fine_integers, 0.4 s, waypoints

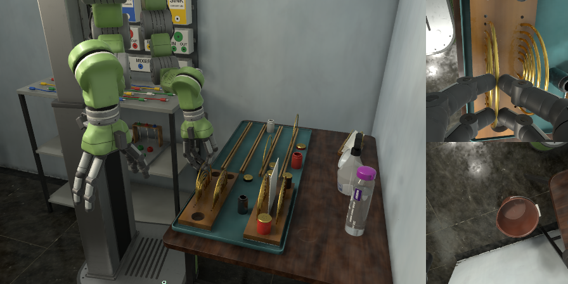R 202 -536 275, 0 0 -100, 48 88 0, 126, tips 18 -74 147, 18 74 147, -18 74 147, -18 -74 147. L 323 -184 137, 15 -4 -99, 97 -17 16, 0, tips 18 8 147, 18 -8 147, -18 -8 147, -18 8 148. Base. Camera 511 -1138 698, -14 88 -45, 99 16 -1
20195,-53593,27467,-7789,-30395,-62,12610,1844,-7384,14667,1842,7367,14672,-1842,7368,14672,-1842,-7366,14673,32333,-18436,13693,23089,19338,1448,26,1840,778,14667,1842,-848,14728,-1842,-839,14709,-1842,804,14753,0,0,0

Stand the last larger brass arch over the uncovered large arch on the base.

20191,-53570,27479,-7788,-30393,-64,12610,1844,-7381,14668,1842,7362,14674,-1842,7362,14675,-1842,-7362,14675,32067,-18290,13711,23062,19329,1347,23,1840,345,14494,1842,-248,14513,-1842,-337,14499,-1842,274,14546,-1,8,-4
